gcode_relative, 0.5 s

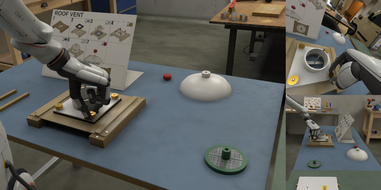R 507 157 70, -3 1 -100, 82 -57 -3, 3, tips 10 49 176, 32 82 178, 10 63 99, -14 59 88, -31 57 79. Base. Camera -95 -347 526, 78 42 -47, 46 -89 -4

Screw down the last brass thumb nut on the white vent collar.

G91 G1 X-0.3 Y-0.4 Z-0.3 A0.0 B0.0 C0.0 S0.0
M100 (thumb) 0.8 -15.4 3.3
M100 (index) -6.8 14.9 4.1
